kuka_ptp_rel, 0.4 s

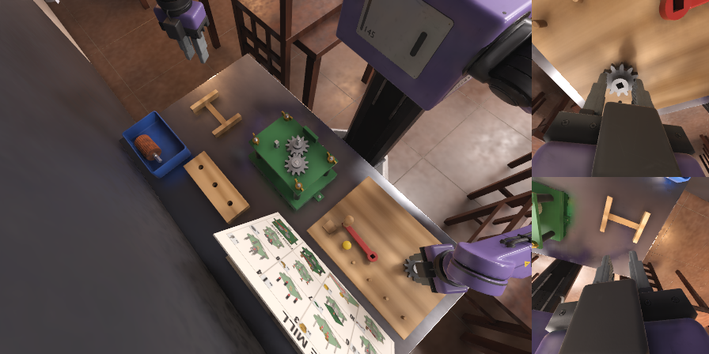R joints 120 58 74 101 -33 -118 48, 495 -278 261, 0 1 -100, 54 -84 -1, 28. L joints 139 112 32 121 -75 -109 21, 354 443 33, -1 0 -100, -53 -85 0, 42. Torso joints 778. Base. Camera 633 249 736, -16 -32 -93, -80 59 -6

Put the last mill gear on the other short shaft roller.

R: PTP_REL {A1 -0.02, A2 -0.05, A3 0.00, A4 -0.05, A5 0.00, A6 0.00, A7 -0.01}
L: PTP_REL {A1 -0.21, A2 0.28, A3 0.20, A4 0.16, A5 -0.21, A6 0.01, A7 -0.09}
L: GRIP(0.0)
